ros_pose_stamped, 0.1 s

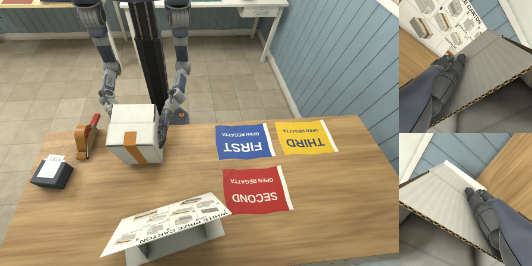R 583 -26 983, 40 91 -7, 90 -41 -17, 31, tips 55 104 75, 27 144 95, 4 155 100, -19 149 91, -40 123 85. L 582 48 981, 40 -91 -7, -90 -41 17, 31, tips 56 -104 74, 27 -145 93, 4 -155 97, -18 -147 95, -40 -123 85. Base. Camera 1102 243 1745, -54 6 -84, 5 100 3
right_pose: {position: {x: 0.5828, y: -0.0264, z: 0.9834}, orientation: {x: -0.645, y: -0.346, z: -0.538, w: 0.418}}
right_gripper: {position: 0.0308}
right_thumb: {thumb_x: 0.0552, thumb_y: 0.1040, thumb_z: 0.0747}
right_index: {index_x: 0.0266, index_y: 0.1443, index_z: 0.0953}
right_middle: {middle_x: 0.0043, middle_y: 0.1551, middle_z: 0.1000}
right_ring: {ring_x: -0.0187, ring_y: 0.1489, ring_z: 0.0908}
right_little: {little_x: -0.0397, little_y: 0.1230, little_z: 0.0846}
left_pose: {position: {x: 0.5816, y: 0.0475, z: 0.9812}, orientation: {x: 0.645, y: -0.347, z: 0.535, w: 0.420}}
left_gripper: {position: 0.0306}
left_thumb: {thumb_x: 0.0555, thumb_y: -0.1040, thumb_z: 0.0738}
left_index: {index_x: 0.0271, index_y: -0.1446, index_z: 0.0929}
left_middle: {middle_x: 0.0044, middle_y: -0.1547, middle_z: 0.0972}
left_ring: {ring_x: -0.0179, ring_y: -0.1467, ring_z: 0.0947}
left_little: {little_x: -0.0402, little_y: -0.1232, little_z: 0.0850}
base: {forward: 0.0000, left: 0.0000, turn_left: 0.000}

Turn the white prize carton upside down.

right_pose: {position: {x: 0.5834, y: -0.0170, z: 0.9930}, orientation: {x: -0.669, y: -0.329, z: -0.496, w: 0.446}}
right_gripper: {position: 0.0154}
right_thumb: {thumb_x: 0.0552, thumb_y: 0.1040, thumb_z: 0.0736}
right_index: {index_x: 0.0266, index_y: 0.1399, index_z: 0.1001}
right_middle: {middle_x: 0.0043, middle_y: 0.1491, middle_z: 0.1060}
right_ring: {ring_x: -0.0182, ring_y: 0.1477, ring_z: 0.0940}
right_little: {little_x: -0.0395, little_y: 0.1231, little_z: 0.0851}
left_pose: {position: {x: 0.5838, y: 0.0462, z: 0.9918}, orientation: {x: 0.670, y: -0.329, z: 0.497, w: 0.443}}
left_gripper: {position: 0.0288}
left_thumb: {thumb_x: 0.0545, thumb_y: -0.1040, thumb_z: 0.0748}
left_index: {index_x: 0.0279, index_y: -0.1432, index_z: 0.0959}
left_middle: {middle_x: 0.0051, middle_y: -0.1523, middle_z: 0.0994}
left_ring: {ring_x: -0.0177, ring_y: -0.1448, ring_z: 0.0970}
left_little: {little_x: -0.0402, little_y: -0.1230, little_z: 0.0841}
base: {forward: 0.0001, left: 0.0000, turn_left: 0.000}
